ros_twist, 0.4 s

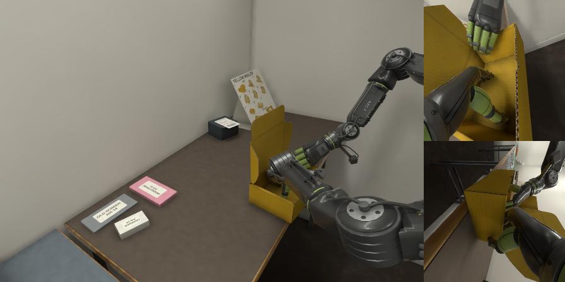R 518 -222 852, 78 -9 -62, 14 99 4, 22, tips 15 32 123, 21 70 125, 4 68 124, -12 67 121, -28 67 110. L 525 -69 815, 1 -3 -100, -21 98 -3, 96, tips 16 9 122, 21 -105 125, 4 -107 125, -12 -107 121, -28 -104 102. Base. Camera 422 644 1396, 41 -79 -46, -90 -44 -4

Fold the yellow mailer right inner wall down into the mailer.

right_twist: {linear: {x: 0.001, y: -0.001, z: -0.001}, angular: {x: -0.01, y: -0.01, z: 0.00}}
right_gripper: {position: 0.000}
right_thumb: {thumb_x: 0.003, thumb_y: 0.021, thumb_z: -0.006}
right_index: {index_x: -0.002, index_y: -0.015, index_z: -0.003}
right_middle: {middle_x: 0.000, middle_y: -0.011, middle_z: -0.002}
right_ring: {ring_x: 0.000, ring_y: 0.000, ring_z: 0.000}
right_little: {little_x: 0.000, little_y: -0.009, little_z: 0.000}
left_twist: {linear: {x: 0.000, y: 0.000, z: 0.000}, angular: {x: 0.00, y: 0.00, z: 0.00}}
left_gripper: {position: 0.085}
left_thumb: {thumb_x: 0.000, thumb_y: 0.000, thumb_z: 0.000}
left_index: {index_x: 0.000, index_y: 0.000, index_z: 0.000}
left_middle: {middle_x: 0.000, middle_y: 0.000, middle_z: 0.000}
left_ring: {ring_x: 0.000, ring_y: 0.000, ring_z: 0.000}
left_little: {little_x: 0.000, little_y: 0.000, little_z: 0.000}
cmd_vel: {linear: {x: 0.000, y: 0.000}, angular: {z: 0.000}}
